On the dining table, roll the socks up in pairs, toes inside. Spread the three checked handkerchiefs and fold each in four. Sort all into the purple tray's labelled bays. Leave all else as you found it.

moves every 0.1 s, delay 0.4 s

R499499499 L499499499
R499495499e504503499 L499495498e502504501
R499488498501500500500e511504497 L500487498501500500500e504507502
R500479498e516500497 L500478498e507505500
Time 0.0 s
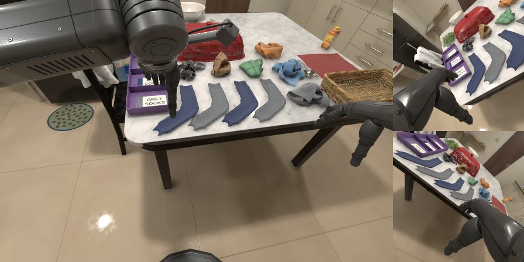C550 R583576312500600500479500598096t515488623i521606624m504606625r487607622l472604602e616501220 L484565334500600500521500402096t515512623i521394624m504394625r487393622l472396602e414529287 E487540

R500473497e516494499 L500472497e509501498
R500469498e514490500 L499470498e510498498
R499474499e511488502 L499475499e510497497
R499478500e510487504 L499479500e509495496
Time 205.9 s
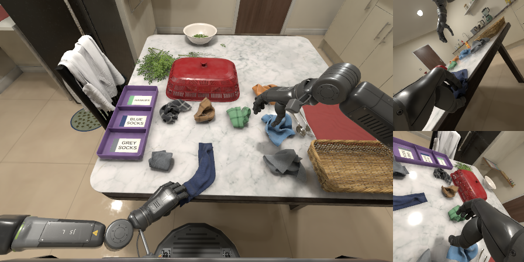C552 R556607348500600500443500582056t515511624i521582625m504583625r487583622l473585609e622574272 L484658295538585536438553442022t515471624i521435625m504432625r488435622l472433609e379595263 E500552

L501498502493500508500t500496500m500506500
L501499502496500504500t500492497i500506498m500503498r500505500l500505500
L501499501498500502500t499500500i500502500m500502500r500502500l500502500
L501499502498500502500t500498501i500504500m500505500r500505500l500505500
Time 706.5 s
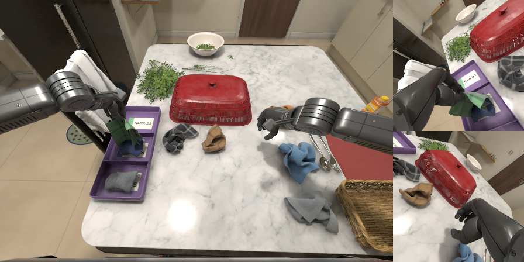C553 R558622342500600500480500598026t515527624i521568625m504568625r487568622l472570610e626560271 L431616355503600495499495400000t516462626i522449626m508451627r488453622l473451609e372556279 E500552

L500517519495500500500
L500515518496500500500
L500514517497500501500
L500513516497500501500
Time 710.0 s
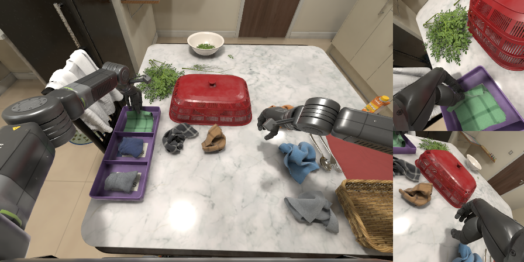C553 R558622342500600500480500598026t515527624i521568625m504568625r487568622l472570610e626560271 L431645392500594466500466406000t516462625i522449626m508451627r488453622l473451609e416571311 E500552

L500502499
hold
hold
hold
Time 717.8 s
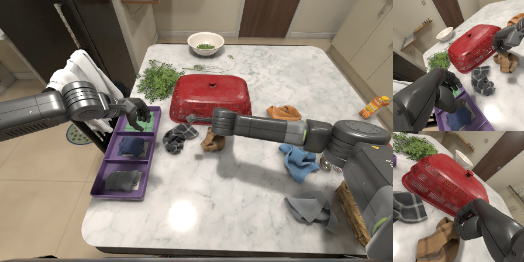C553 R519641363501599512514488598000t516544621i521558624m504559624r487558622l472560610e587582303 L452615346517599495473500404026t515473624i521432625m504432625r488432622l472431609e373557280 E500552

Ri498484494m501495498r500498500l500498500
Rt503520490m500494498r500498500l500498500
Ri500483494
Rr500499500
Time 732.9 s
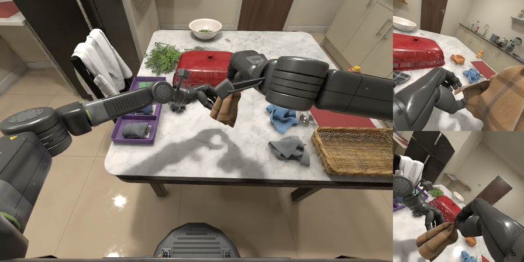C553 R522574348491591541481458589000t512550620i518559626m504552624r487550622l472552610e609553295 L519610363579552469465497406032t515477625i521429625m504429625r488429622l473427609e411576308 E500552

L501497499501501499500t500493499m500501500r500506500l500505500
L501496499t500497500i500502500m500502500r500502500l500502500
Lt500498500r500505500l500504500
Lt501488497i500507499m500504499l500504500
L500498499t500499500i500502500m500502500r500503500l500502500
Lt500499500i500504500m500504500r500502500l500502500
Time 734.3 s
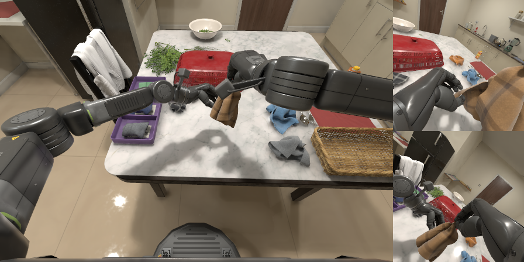C553 R522574348491591541481458589000t512550620i518559626m504552624r487550622l472552610e609553295 L520610363580552469465498407007t516461622i521441624m504437625r488440622l472438609e411576308 E500552

Lm500505498l500503500
Lt503481491i500515494m500505498r500503500
Li500516494m500506498l501502500
Lt503481491
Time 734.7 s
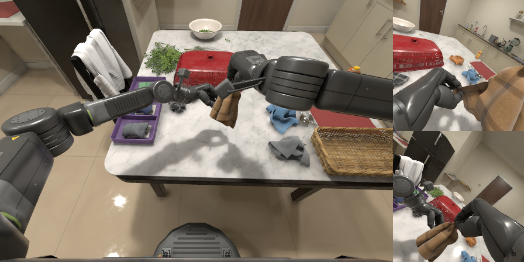C553 R522574348492591541481458589000t512550620i518559626m504552624r487550622l472552610e609553295 L520610363580552469465498407000t515455620i520443624m504444623r488443622l472441609e411576308 E500552

Lt502481490i498517493r500502499l500502500
Lt502480490i498518493m501507497l500502500
hold
Lr500501500
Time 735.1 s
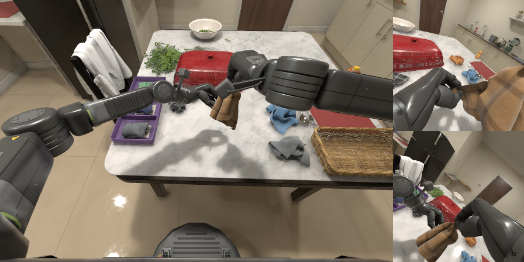C553 R522574348491591541481458589000t512550620i518559626m504552624r487550622l472552610e609553295 L520610363580552469465498407000t516454620i522442625m504445624r488446622l472444609e411576308 E500552

Lt502479489l500501500
Lm500507497
Lr500501500
R500499499 L498497498501500501500
R504501500499499502500 L490489495504498505500
R508502501498499503500 L481479492507497509500
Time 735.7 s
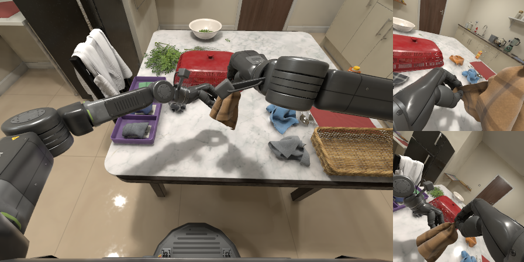C553 R522574348491591541481458589000t512550620i518559626m504552624r487550622l472552610e609553295 L520610363580552469465498407000t517454621i523443625m504446624r488449621l472447609e411576308 E500552

R510503501497499504500 L477474491508496511500m501507497
R510504501497498504500 L478475490508497512500e481449498
R510506502497498504500 L480477490508497512500i497518492
R509506502497499504500 L483479490508496511500
R507506502496499504500t506513494i502483494m501497499r500502500l500502500 L485481491507496510500
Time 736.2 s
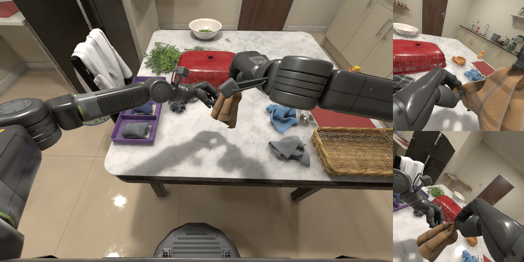C553 R524574348489591540481459589000t512550620i518559626m504552624r487550622l472552610e611553293 L516606362577558473467500406000t517454621i523443625m504446624r488449621l472447609e407567308 E500552

R506505503495498504500t504498500i502492497m500502500r500506500l500505500 L487481492506497508500
R506506503495498504500t503486503i502500499m500507501r500510500l500509500 L488483492506498507500
R506506503496498504500t502486504i499499499m500505501r500506500l500505500 L490485492506498507500
R506507502496498503500t502481504i499504499m500509501r500508500l500506499 L491486492506498507500
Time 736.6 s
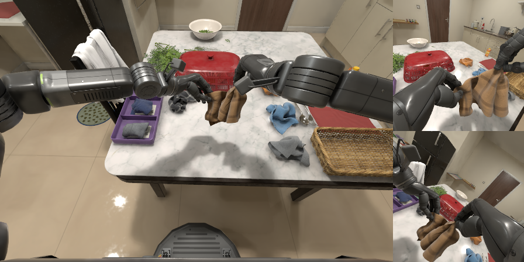C553 R528578349482592535482462591000t512550621i518559626m504552624r487550622l472552610e617555287 L507597359566574486472507404000t516454621i522442625m504447624r488449621l472447609e398550306 E500552

R506508502496499503500t500492502i500503500m500504501r500503500l501504500 L492485491506498507500e495484496
R507509501495499504500t500493500i500507500m500507500r500507500l500508500 L491484492505498508500e497483497
R508509501495498504500t500499499i500502500m500502500r500502500l500504500 L491484492505498508500e498485497
R512511501494498506500t500497499i500505500m500504500r500505500l500505500 L492483491507498507500
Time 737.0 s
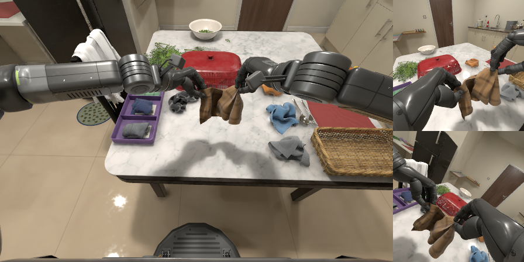C553 R530580350477593529481467592003t515539623i521558625m504557625r487558622l472559610e619556284 L502591357559581494474512404000t516454621i522442625m504447624r488449621l472447609e395548304 E500552

R515513500492497509500i500502500m500502500r500502500 L492481491508498507500
R519516500491497511500t500496500i500504500m500504500r500504500l500504500 L492481490508497507500
R522516501491498512500r500503500l500503500 L492479491508497507500
R523518501491498511500t500497500i500503500m500503500r500503500l500503500 L493480491508497507500
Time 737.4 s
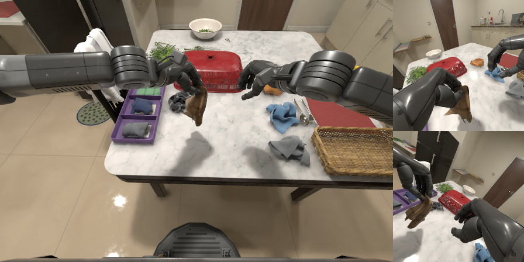C553 R533584351471593521481473594019t515529624i521564625m504564625r487564622l472566609e622557279 L498585354549587504476518405000t516454621i522442625m504447624r488449621l472447609e393540302 E500552

R523518501492497511500t500497500i500503500m500503500r500503500l500503500 L494481492508497507500
R521517500492497511500m500502500 L496484493507497506500
R519517500491498511500t500498500i500502500m500502500r500502500l500502500 L497485495507498505500
R517518500491498510500 L498486496506498504500e504488500
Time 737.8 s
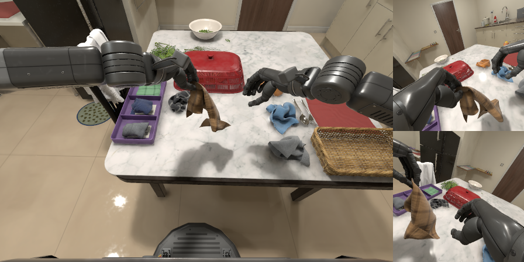C553 R541591351456589508481482596027t515526624i521568625m504568625r487569622l472571609e627558271 L494577351540590516477527406000t516454621i522442625m504447624r488449621l472447609e392536301 E500552

R517518500491498510500t500498500i500502500m500502500r500502500l500502500 L498486496506497504500e504486500
R516518500491497510500 L499488496506497504500
R514517499492497510500 L499490496505497504500
R508511499495498507500 L499493497503498502500
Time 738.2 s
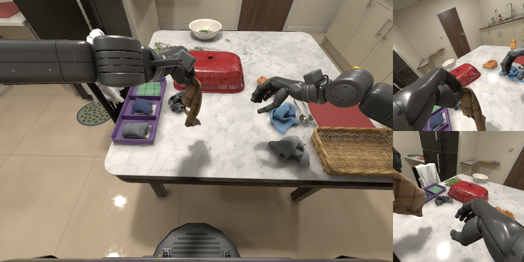C553 R549599351442582495479491597033t515523624i521571625m504571625r487571622l472573609e628560266 L492571349532591527479535409000t516454621i522442625m504447624r488449621l472447609e393531301 E500552

hold
hold
hold
hold
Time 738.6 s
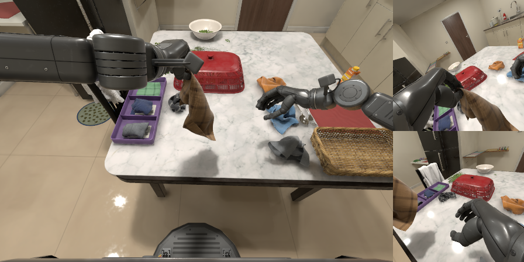C553 R555605351433573485477499597036t515522624i521572625m504572625r487573622l472575609e628563266 L492567348526590534480540410000t516454621i522442625m504447624r488449621l472447609e395528301 E500552

hold
R498499499 L499500499
hold
L498500499
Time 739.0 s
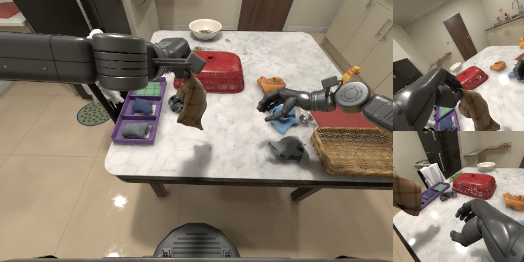C553 R556606351431571483476500597036t515522624i521572625m504572625r487573622l472575609e628564266 L492566348525590535481541411000t516454621i522442625m504447624r488449621l472447609e395527301 E500552

hold
hold
hold
hold
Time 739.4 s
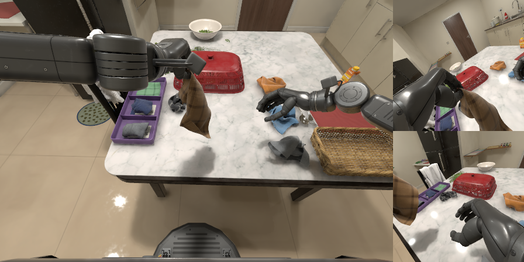C553 R555607351431571483476500597036t515522624i521572625m504572625r487573622l472575609e628564266 L492566348525590535481540411000t516454621i522442625m504447624r488449621l472447609e395528301 E500552

hold
hold
hold
hold
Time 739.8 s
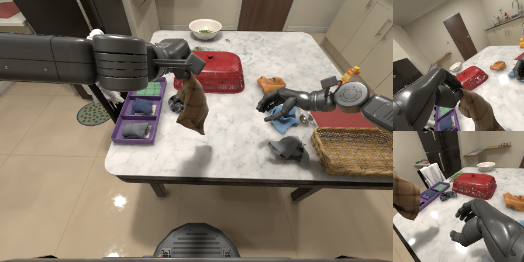C553 R555607351431571483476500597036t515522624i521572625m504572625r487573622l472575609e628564266 L492567348525590535481540411000t516454621i522442625m504447624r488449621l472447609e395528301 E500552

hold
hold
hold
hold
